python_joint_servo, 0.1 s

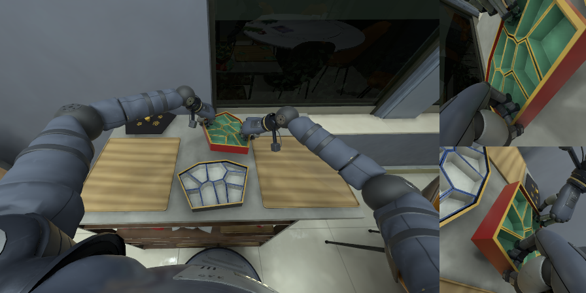R joints 61 21 -68 76 75 -53 -53, 626 -1 888, 36 1 -93, -1 100 1, 3, tips 16 37 124, 25 56 125, 7 55 125, -10 42 56, -22 42 51. L joints 77 39 -90 76 76 -47 -31, 670 221 887, 24 33 -91, -46 86 19, 4, tips 17 -36 124, 26 -55 125, 5 -53 125, -10 -43 56, -22 -42 51. Torso joints 712. Base. Head 13 51. Camera 126 17 1418, 62 14 -78, 22 -97 0
right.servo_j([1.071, 0.373, -1.187, 1.325, 1.313, -0.918, -0.929])
right.gripper.move(0.003)
right.move_thumb(0.016, 0.037, 0.124)
right.move_index(0.025, 0.056, 0.125)
right.move_middle(0.007, 0.055, 0.125)
right.move_ring(-0.010, 0.042, 0.056)
right.move_little(-0.022, 0.042, 0.051)
left.servo_j([1.339, 0.687, -1.569, 1.321, 1.320, -0.827, -0.541])
left.gripper.move(0.004)
left.move_thumb(0.017, -0.036, 0.124)
left.move_index(0.026, -0.055, 0.125)
left.move_middle(0.005, -0.053, 0.125)
left.move_ring(-0.010, -0.043, 0.056)
left.move_little(-0.022, -0.042, 0.051)
torso.move(0.712)
base.move(0.000, 0.000, 0.000)
head.move(0.226, 0.886)

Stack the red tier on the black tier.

right.servo_j([1.069, 0.387, -1.169, 1.314, 1.436, -0.973, -1.140])
right.gripper.move(0.000)
right.move_thumb(0.019, 0.074, 0.103)
right.move_index(0.019, 0.036, 0.115)
right.move_middle(0.005, 0.037, 0.114)
right.move_little(-0.021, 0.041, 0.051)
left.servo_j([1.366, 0.775, -1.632, 1.557, 1.106, -0.879, -0.149])
left.gripper.move(0.000)
left.move_thumb(0.018, -0.075, 0.103)
left.move_index(0.020, -0.036, 0.116)
left.move_middle(0.005, -0.037, 0.115)
left.move_ring(-0.011, -0.043, 0.056)
head.move(0.224, 0.886)
